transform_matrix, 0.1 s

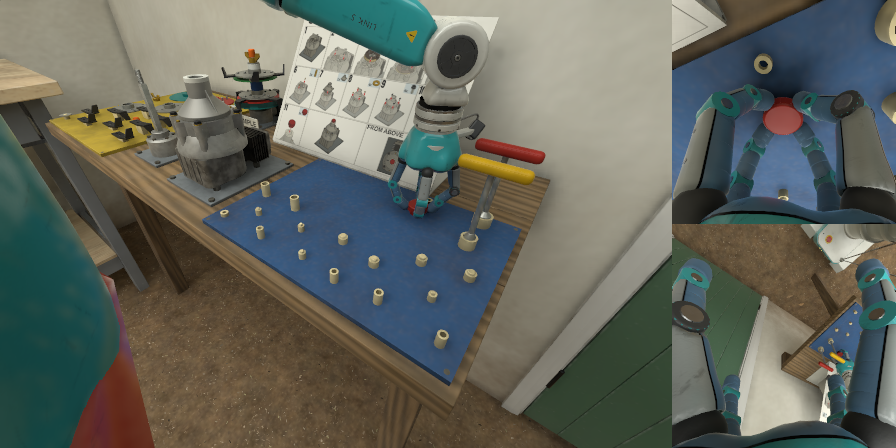R 383 -249 1301, 0 0 -100, 0 100 0, 126, tips 0 -73 123, 72 0 123, 0 72 123, -72 0 123. L 502 263 826, 1 1 -100, 54 -84 0, 26, tips 0 19 123, 20 0 123, 0 -21 123, -20 0 123. Base. Head 47 37. Camera 135 64 1090, 54 58 -61, 73 -68 0
right matrix: -1.000 0.000 -0.002 0.383 0.000 1.000 0.000 -0.249 0.002 0.000 -1.000 1.301; gripper: 0.126; thumb: 0.000 -0.073 0.123; index: 0.072 0.000 0.123; middle: 0.000 0.072 0.123; ring: -0.072 0.000 0.123
left matrix: 0.844 0.536 0.008 0.502 0.536 -0.844 0.006 0.263 0.010 -0.001 -1.000 0.826; gripper: 0.026; thumb: 0.000 0.019 0.123; index: 0.020 0.000 0.123; middle: 0.000 -0.021 0.123; ring: -0.020 0.000 0.123
base: 0.000 0.000 0.000
head: 0.823 0.653

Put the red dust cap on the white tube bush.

right matrix: -1.000 0.000 -0.001 0.383 0.000 1.000 0.000 -0.249 0.001 0.000 -1.000 1.301
left gripper: 0.011; thumb: 0.000 0.007 0.116; index: 0.001 0.000 0.113; middle: 0.000 -0.002 0.113; ring: -0.001 0.000 0.113
head: 0.822 0.652
